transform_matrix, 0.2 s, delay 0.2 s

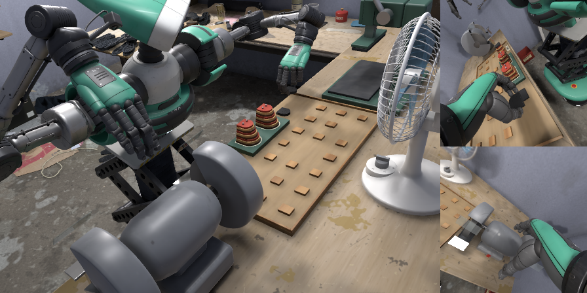R 420 -347 290, -1 0 -100, 100 0 -1, 96, tips 15 -12 123, 21 106 124, 4 106 125, -13 107 122, -28 104 102. L 370 293 88, -1 -2 -100, 0 100 -2, 34, tips 15 -20 125, 24 -69 125, 6 -69 125, -10 -40 62, -21 -40 56. Base. Camera 919 -663 637, -56 61 -57, 78 62 -11
right matrix: -0.001 1.000 -0.006 0.420 1.000 0.001 -0.001 -0.347 -0.001 -0.006 -1.000 0.290; gripper: 0.096; thumb: 0.015 -0.012 0.123; index: 0.021 0.106 0.124; middle: 0.004 0.106 0.125; ring: -0.013 0.107 0.122; little: -0.028 0.104 0.102
left matrix: -1.000 0.005 -0.005 0.370 0.005 1.000 -0.022 0.293 0.005 -0.022 -1.000 0.088; gripper: 0.034; thumb: 0.015 -0.020 0.125; index: 0.024 -0.069 0.125; middle: 0.006 -0.069 0.125; ring: -0.010 -0.040 0.062; little: -0.021 -0.040 0.056
base: 0.000 0.000 0.000

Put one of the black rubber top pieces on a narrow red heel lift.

right matrix: -0.001 1.000 -0.007 0.421 1.000 0.001 -0.001 -0.347 -0.001 -0.007 -1.000 0.290
left matrix: -1.000 -0.003 -0.008 0.378 -0.003 1.000 -0.020 0.197 0.008 -0.020 -1.000 0.109; gripper: 0.019; thumb: 0.015 -0.025 0.123; index: 0.023 -0.067 0.125; middle: 0.006 -0.067 0.125; ring: -0.010 -0.041 0.060; little: -0.021 -0.041 0.055
